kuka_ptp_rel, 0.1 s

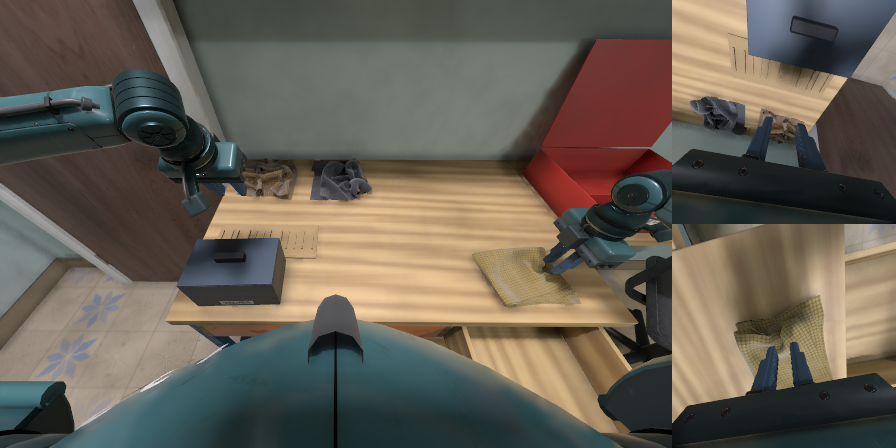R joints 21 79 -29 97 79 -84 -78, 387 -484 840, 0 0 -100, -100 -1 0, 18. L joints 101 55 -96 123 73 -80 70, 464 204 988, 43 1 -90, -1 100 0, 32. Torso joints 366. Base. Head 0 49. Camera 107 0 1291, 66 0 -75, 0 -100 0

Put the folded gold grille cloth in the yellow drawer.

R: PTP_REL {A1 0.34, A2 -0.77, A3 -0.19, A4 -0.76, A5 -0.58, A6 -0.15, A7 -0.36}
R: GRIP(38.7)
